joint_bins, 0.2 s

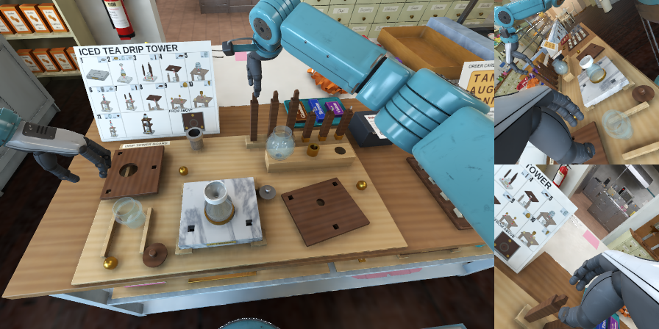R joints 90 11 -66 61 45 -78 45, 689 -82 994, -1 0 -100, 100 0 -1, 39, tips 15 20 124, 24 74 125, 6 74 125. L joints 47 57 -24 101 95 -86 -47, 469 303 944, 0 0 -100, -27 96 0, 39, tips 15 -20 124, 24 -74 125, 6 -74 126. Torso joints 270. Base. Camera 159 -7 1319, 63 -6 -78, -10 -100 0

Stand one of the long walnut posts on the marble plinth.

119 128 126 127 122 136 130 103 128 128 128 128 128 128 128 128 128 128 128 128 128 128 128 128 104 128 128 128 128 128 128 128 128 128 128 128 128 128
